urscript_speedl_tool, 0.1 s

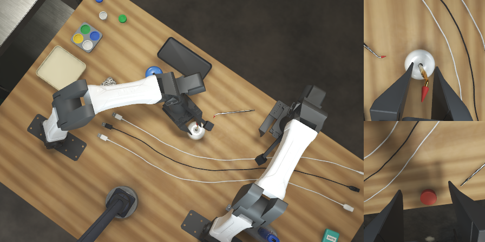R 281 1154 80, -1 100 -4, -82 2 57, 75. L 48 1204 126, 27 90 -36, -78 -2 -63, 35. Camera 1281, 1 99 12, 100 -1 0

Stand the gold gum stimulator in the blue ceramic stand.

speedl(in_tool([0.000, 0.000, 0.000, 0.00, 0.00, 0.00]), a=5) # right
rq_move(0) # right
speedl(in_tool([0.004, -0.006, 0.000, 0.00, 0.00, 0.00]), a=5) # left
rq_move(153) # left
